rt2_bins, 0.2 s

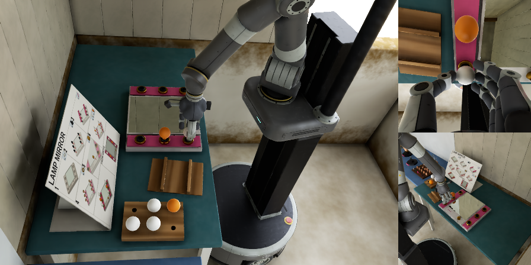R 387 -14 936, 0 0 -100, -27 -96 0, 41, tips 0 -30 176, 30 26 178, 0 34 178, -30 28 178. Base. Camera 745 837 1923, -29 -62 -73, -94 31 11

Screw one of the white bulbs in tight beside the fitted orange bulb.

0 128 128 128 129 129 39 193 128 128 128 128 128 128 128 128 128 128 128 128 128 128 128
